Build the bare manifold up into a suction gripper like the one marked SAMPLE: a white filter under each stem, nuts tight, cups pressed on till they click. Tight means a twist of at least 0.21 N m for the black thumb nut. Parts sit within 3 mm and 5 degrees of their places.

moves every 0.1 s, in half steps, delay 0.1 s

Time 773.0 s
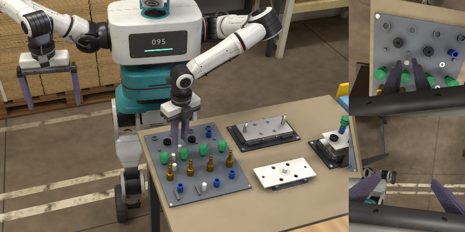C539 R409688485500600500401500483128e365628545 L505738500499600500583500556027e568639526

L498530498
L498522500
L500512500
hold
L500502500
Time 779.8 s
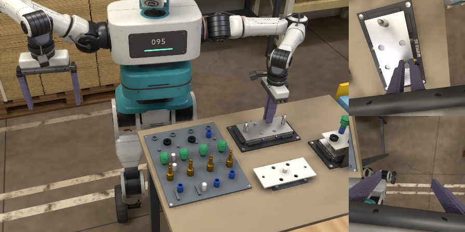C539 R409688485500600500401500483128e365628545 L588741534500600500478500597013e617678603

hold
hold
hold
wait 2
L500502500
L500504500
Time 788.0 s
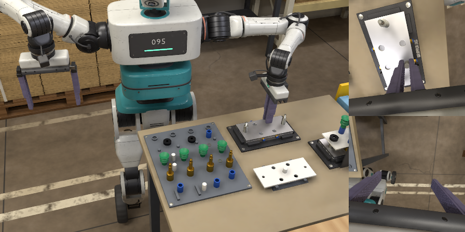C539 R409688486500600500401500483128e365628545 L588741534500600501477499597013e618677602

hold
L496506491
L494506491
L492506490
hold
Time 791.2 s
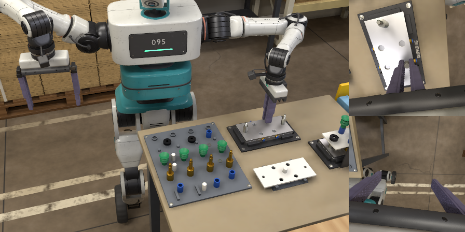C539 R409688485500600500401500483128e365628545 L588741534501600498477502597013e617679604

L500508500
hold
L500508498
hold
L502506498
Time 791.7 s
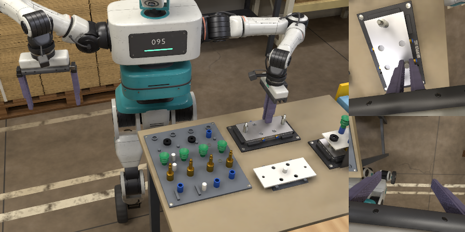C539 R409688486500600500401500483128e365628545 L588741534500600500477500597013e617678603

L502506500
L502506502
hold
L505506503
L505506505
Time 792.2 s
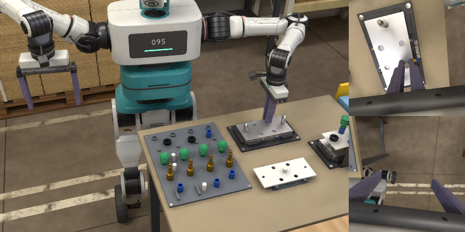C539 R409688485500600500401500483128e365628545 L588741534500600500477500597013e617678603

L505506505
L507506505
L509508506
L509508506
L509508506
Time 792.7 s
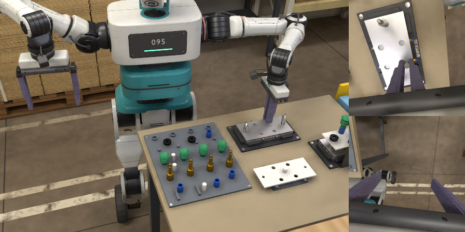C539 R409688485500600500401500483128e365628546 L588741534499600499477501597013e617679604

L511506506
L513508505
hold
L510508502
L506508501
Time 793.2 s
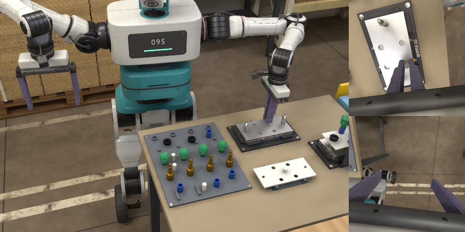C539 R409688485500600500401500483128e365628546 L588741534498600499477501597013e617679605

L502508500
L500508500
L496508499
hold
L496506499
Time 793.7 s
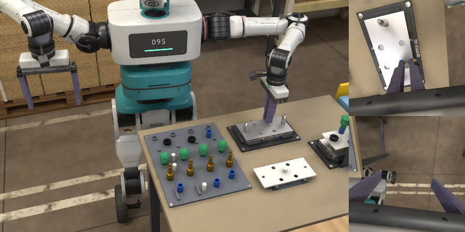C539 R409688485500600500401500483128e365628545 L588741534501600500477500597013e617678603

hold
hold
L500506500
hold
L500506498
L503508496
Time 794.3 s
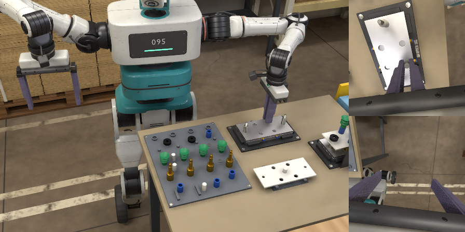C539 R409688485500600500401500483128e365628545 L588741534500600500477500597013e617678603

L505506495
L503506495
L504506493
L506506491
hold
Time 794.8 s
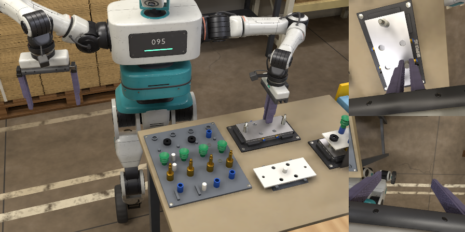C539 R409688486500600500401500483128e365628545 L588741534500600501477499597013e618677602

L504506489
L504506489
L503506486
hold
L502506490
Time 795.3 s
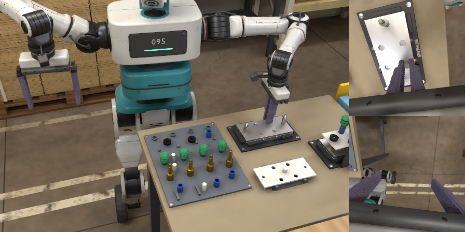C539 R409688486500600500401500483128e365628545 L588741533500600502477498597013e618676601

L501504494
L501504496
L500504500
L500504502498498500500
L498506502
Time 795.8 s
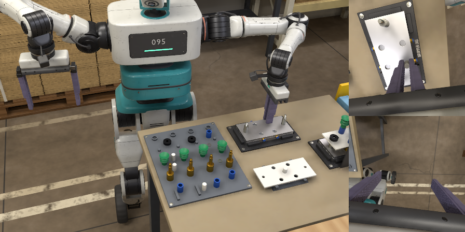C539 R409688485500600500401500483128e365628545 L588741533500600500476500597013e618677602

L497506504
hold
L500506502
L498506502
L496506499
hold
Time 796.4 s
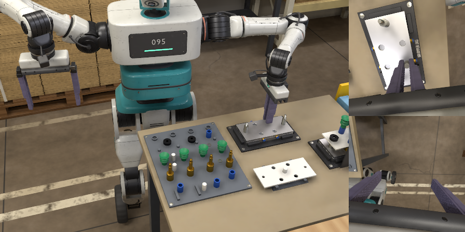C539 R409688485500600500401500483128e365628545 L588741534501600500476500597013e617678603

L494506499
L493506496
hold
L491506496
L488506498
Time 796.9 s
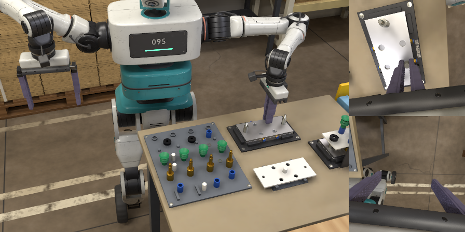C539 R409688486500600500401500483128e365628545 L588741534502600501476500597013e618677601

L488506498
L488506498
hold
hold
L488508498498502508500
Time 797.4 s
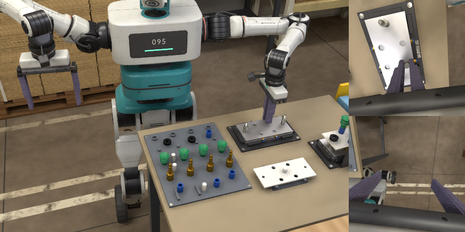C539 R410688486500600500401500483128e365628545 L588741533503600501475500597013e618676601

L488506498498502510500
L490506498
L492506498498500508500
L494506499
L496506499
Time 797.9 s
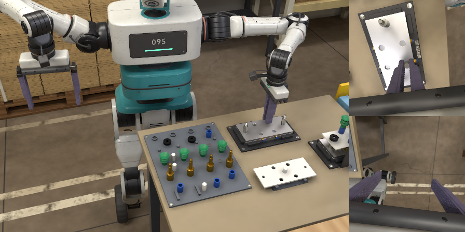C539 R409688485500600500401500483128e365628546 L588741533499600500476500597013e618677602

hold
L494504499
L492506498
L491506496
L490506498
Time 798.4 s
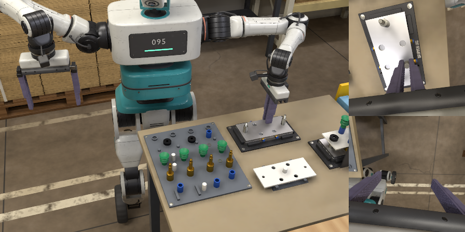C539 R409688486500600500401500483128e365628545 L588741533499600500476500597013e618677602

L490506500
hold
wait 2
L490504498
hold
L491506496
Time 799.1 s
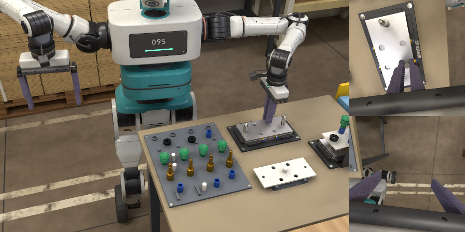C539 R409688485500600500401500483128e365628545 L588741533500600500476500597013e618677602

L489506496
L487506493
hold
L489506496497502505500
L493504496
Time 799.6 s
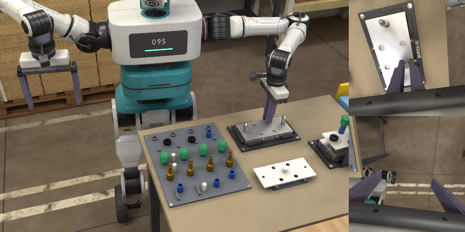C539 R410688486500600500401500483128e365628545 L588741533500600501475499597013e618677601

L496504499
L500506500
L502506502
hold
L504506503
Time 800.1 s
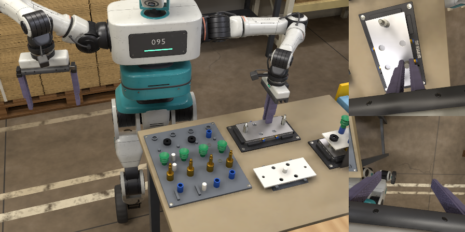C539 R409688485500600500401500483128e365628546 L588741533498600499476500597013e617678604

hold
L502506502
L500506502
L498508502
L497506504
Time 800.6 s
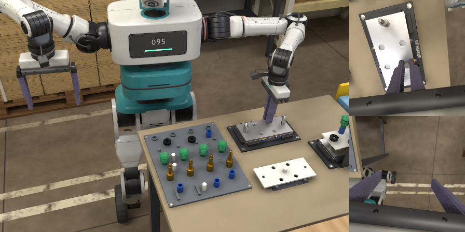C539 R409688485500600500401500483128e365628545 L588741534498600499476501597013e617678604

L495506505
hold
L495508505
L495508507
L496506509
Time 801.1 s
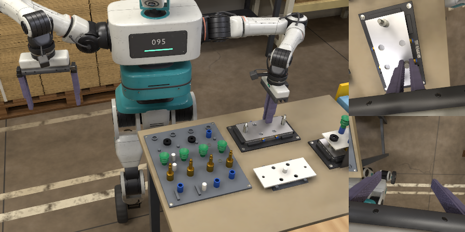C539 R409688485500600500401500483128e365628545 L588741534499600498476501597013e617678604

hold
L496508509
L498508510
L500508510
L502508509
